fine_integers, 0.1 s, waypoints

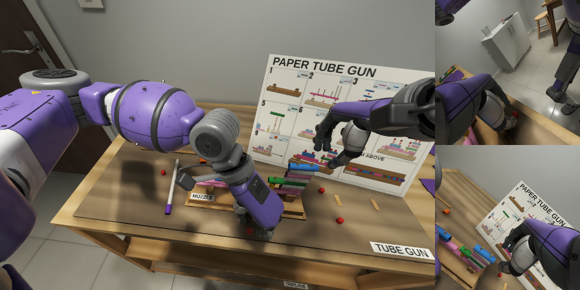R 458 -47 191, 0 -1 -100, 89 46 -1, 27, tips 15 26 124, 24 68 125, 7 68 125, -10 40 66. L 321 35 52, 0 0 -100, 15 99 0, 14, tips 15 -26 124, 15 -68 126, 6 -43 74, -10 -40 66. Base. Head 28 46. Camera 174 38 432, 61 33 -72, 47 -88 0
45796,-4652,19072,16359,26738,-195,2664,1491,2598,12422,2402,6770,12543,666,6754,12514,-983,3982,6577,32144,3459,5158,-2432,-31304,0,1445,1520,-2605,12422,1548,-6765,12579,635,-4336,7417,-1011,-4015,6584,0,0,0,4898,8032

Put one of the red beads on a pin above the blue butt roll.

49913,-8124,12072,14727,27747,-119,2638,1503,2591,12424,2399,6686,12546,658,6688,12510,-983,3993,6501,32166,3397,5254,-2432,-31307,-4,1472,1543,-2531,12475,1542,-6735,12579,626,-4361,7395,-1012,-4007,6584,-35,-8,2,4870,8032
